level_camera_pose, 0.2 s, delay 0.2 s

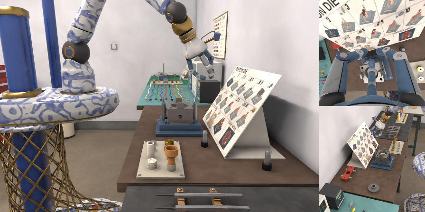R 185 90 871, 51 85 12, -66 47 -59, 26, tips 0 -21 147, 18 10 146, -18 10 146. Base. Camera 337, 0 24 97, 100 1 0
R546522468551585512434547441026t500500500i500500500m500500500 B500500500

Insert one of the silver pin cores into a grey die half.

R531527453520598509440519423026t500501500i501501500
